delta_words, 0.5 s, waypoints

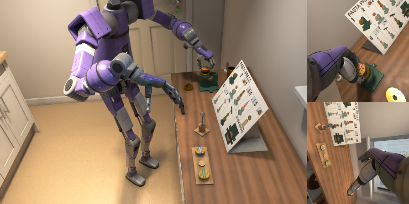R -24 643 806, 25 72 -65, 94 0 35, 96, tips 15 -12 123, 21 106 124, 4 106 125, -13 107 122. L 240 869 1432, -1 100 -1, -92 0 40, 41, tips 17 -19 124, 24 -75 125, 6 -74 125, -11 -43 56. Base. Camera 1014, -6 61 79, 100 9 0

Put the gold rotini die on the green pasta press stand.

R right 0t500500500 L down 7 tipaway 0 close 15t501482497i499509499m500507498r500500500 B500500500
